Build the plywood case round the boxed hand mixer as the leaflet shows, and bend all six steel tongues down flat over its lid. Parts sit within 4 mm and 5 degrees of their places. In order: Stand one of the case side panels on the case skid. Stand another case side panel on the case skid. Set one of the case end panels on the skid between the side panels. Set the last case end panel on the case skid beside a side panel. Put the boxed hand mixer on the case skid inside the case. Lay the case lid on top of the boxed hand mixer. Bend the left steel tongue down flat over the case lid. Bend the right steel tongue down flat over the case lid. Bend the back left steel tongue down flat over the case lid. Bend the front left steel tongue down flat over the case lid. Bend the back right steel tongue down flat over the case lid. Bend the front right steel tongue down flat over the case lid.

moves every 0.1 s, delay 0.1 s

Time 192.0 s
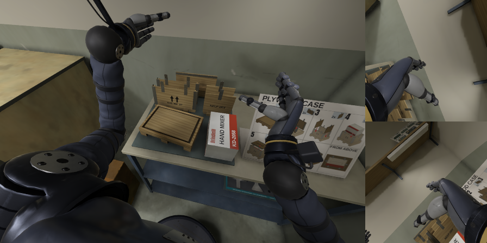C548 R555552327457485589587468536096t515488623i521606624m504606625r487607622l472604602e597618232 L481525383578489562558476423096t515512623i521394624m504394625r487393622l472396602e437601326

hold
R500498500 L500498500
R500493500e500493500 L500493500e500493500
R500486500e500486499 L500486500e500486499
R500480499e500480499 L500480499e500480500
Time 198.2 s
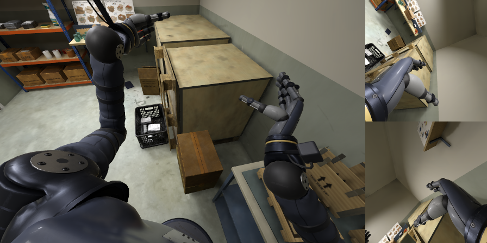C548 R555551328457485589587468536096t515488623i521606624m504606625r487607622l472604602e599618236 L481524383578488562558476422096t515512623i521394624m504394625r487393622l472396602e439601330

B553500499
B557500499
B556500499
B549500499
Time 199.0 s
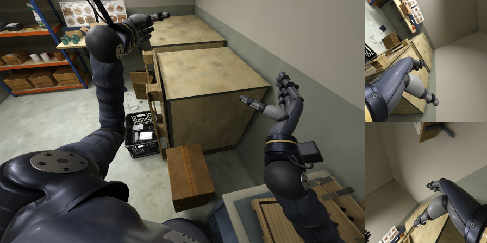C548 R555552327457485589587468537096t515488623i521606624m504606625r487607622l472604602e596618230 L481525383578489562559475423096t515512623i521394624m504394625r487393622l472396602e437601325

B499500486
B500500475
R503501502 L504501502 B500500466
B500500457
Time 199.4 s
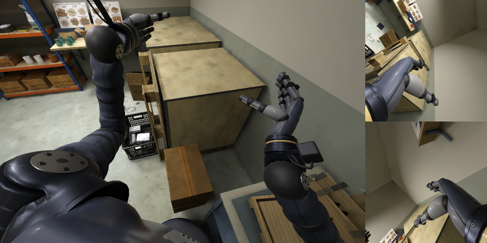C548 R555551327457485589587468536096t515488623i521606624m504606625r487607622l472604602e598618231 L481524383578489562558476423096t515512623i521394624m504394625r487393622l472396602e440601328

R502500500 B500500449
R500499497 L500498498 B500500441
R500499497 B500500435
R501500499 L501500500 B500500429
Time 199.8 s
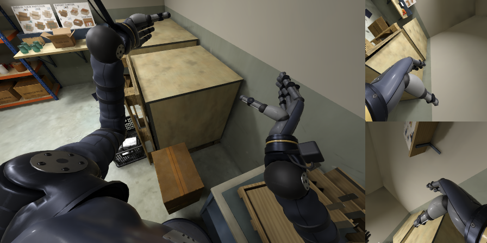C548 R555551327457485589587468536096t515488623i521606624m504606625r487607622l472604602e598618229 L482524383578489562558476423096t515512623i521394624m504394625r487393622l472396602e441601328

B500500425
B500500422
L501499498 B500500420
B500500418
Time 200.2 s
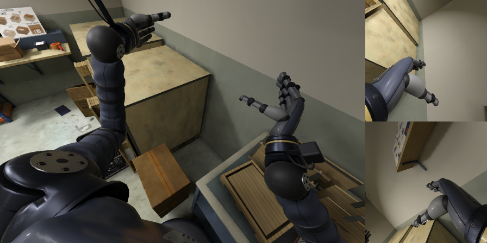C548 R555552327457485589587468537096t515488623i521606624m504606625r487607622l472604602e598618228 L482525383578489562558476423096t515512623i521394624m504394625r487393622l472396602e441601328

B500500418
L500500500 B500500420
B500500423
B500500427
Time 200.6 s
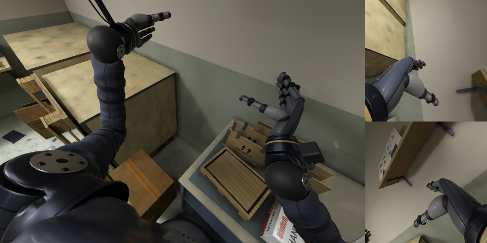C548 R555552327457485589587468537096t515488623i521606624m504606625r487607622l472604602e598618228 L482525383578489562558476423096t515512623i521394624m504394625r487393622l472396602e441601328

B500500431
L499500499 B500500437
B500500444
B500500453
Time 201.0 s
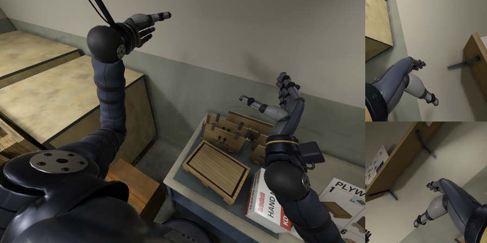C548 R555552327457485589587468536096t515488623i521606624m504606625r487607622l472604602e598618229 L482525383578489562558476423096t515512623i521394624m504394625r487393622l472396602e440601328

L498500500 B500500461
B500500470
R498500500 B500500479
L499500500 B500500489
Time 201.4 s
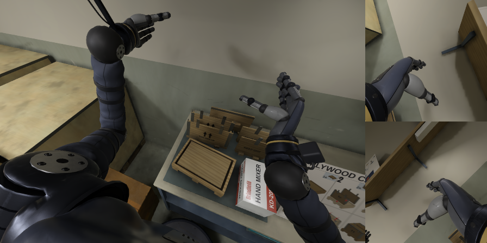C548 R555552327457485589587468536096t515488623i521606624m504606625r487607622l472604602e597618231 L482525383578489562558476423096t515512623i521394624m504394625r487393622l472396602e438601327

R499500501 L498500500
hold
hold
hold
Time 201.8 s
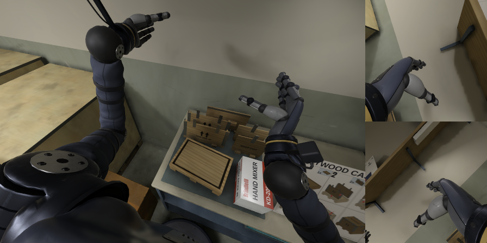C548 R555552327457485589587468536096t515488623i521606624m504606625r487607622l472604602e597618232 L481525383578489562558476423096t515512623i521394624m504394625r487393622l472396602e437601326

hold
hold
Rr500499500
Ri501500500m501500500r500480501l501492504
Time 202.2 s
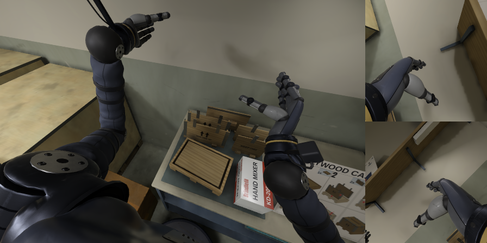C548 R555552327457485589587468536096t515488623i521606624m504606625r487606622l472604602e597618232 L481525383578489562558476423096t515512623i521394624m504394625r487393622l472396602e437601326

Ri502500500m502500500r501448487l503463506
Ri502500500r502438457l507439486
Rr502459447l506447460
Rr502486461l505474456
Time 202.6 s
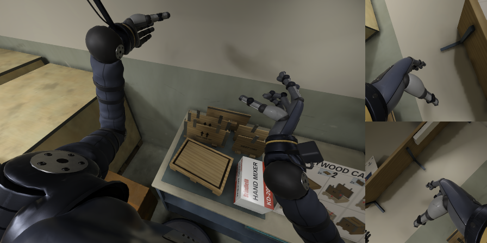C548 R555552327457485589587468536096t515488623i523605624m506606625r489541583l478543589e597618232 L481525383578489562558476423096t515512623i521394624m504394625r487393622l472396602e437601326

Rr501499488l501496474
Rr500500498l500500492
Rr500500498l500500498
Rr500500498l500500498 Lr500502500
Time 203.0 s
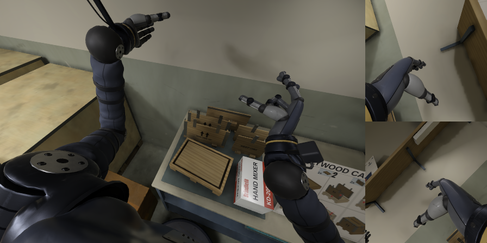C548 R555552327457485589587468536096t515488623i523606624m506606625r490540569l479538563e597618232 L481525383578489562558476423096t515512623i521394624m504394625r487393622l472396602e437601326

Rr500500498 Li501500500m501500500r500520501l501508504
Rr500500498l500500498 Li502500500r501551487l503537506
Rl500500498 Li502500500m502500500r502562458l507561486
Lr502542447l506553460
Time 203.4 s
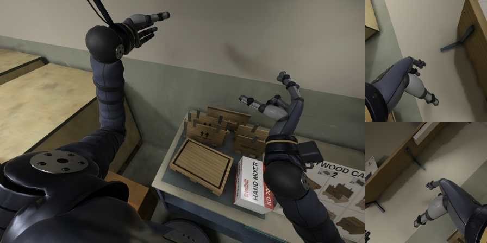C548 R555552327457485589587468536096t515488623i523606624m506606625r490540566l479539561e597618232 L481525383578489562558476423096t515512623i523395624m505394625r488446607l475435607e437601326

Lr502515463l505526456
Lr501501486l501504474
Ll500500492
Rt500503501i500498501m500497500 Lt500498501i501502501m500503500r500499496l500499495
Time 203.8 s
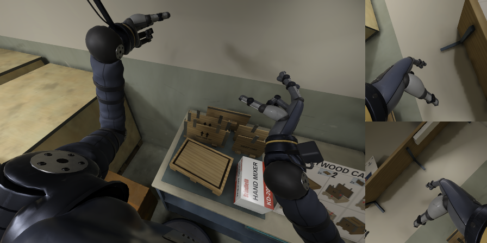C548 R555552327457485589587468536096t515488623i523606624m506606625r490540566l479539560e597618232 L481525383578489562558476423096t515512623i523394624m506394625r490460570l479461564e437601326

R499503502498500499500t500506502i500495502l500501499 L500503500501501501500t500495502i500505502r500500496
R498507504496499497500t500503501i500495501 L500508501502503503500t500497501m500503500
R497512508494498495500t500507501i500496501m500496500 L500515503504506506500t500494501i500502500r500500499l500500499
R495517511491497493500t500518503i500491502m500490501r500500497l501500498 L500520505506508509500t500485503i500505501m500506501r500499498l500500498
